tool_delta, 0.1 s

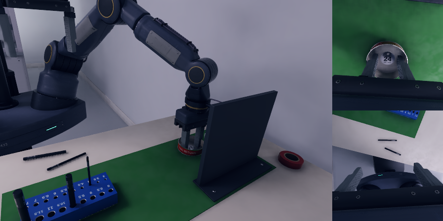R -251 77 441, 0 100 0, -59 0 -81, 110. L 101 344 512, 0 100 0, -83 0 -56, 40. Camera 1211, 3 42 91, 100 -7 0

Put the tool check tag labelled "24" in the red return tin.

R500500500500500500500 L500500499500500500506
